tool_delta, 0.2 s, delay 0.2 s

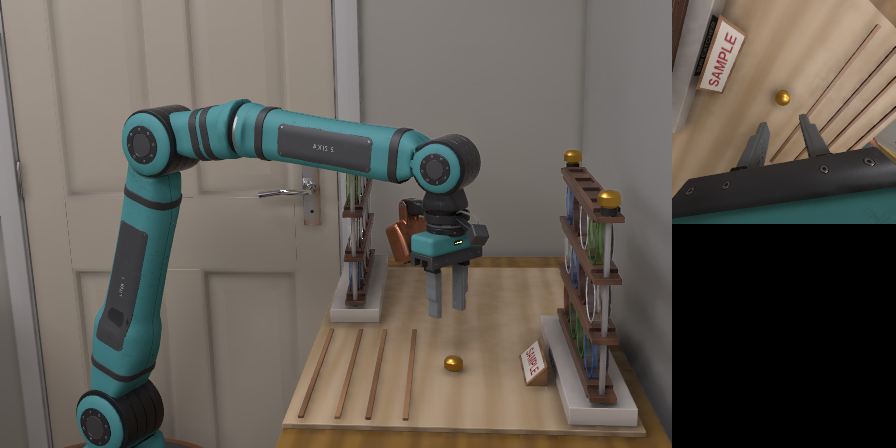R 159 449 1307, 0 100 0, -78 0 -62, 42. Camera 560, -1 23 97, 100 3 0

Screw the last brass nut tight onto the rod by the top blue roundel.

R514502527500501499500
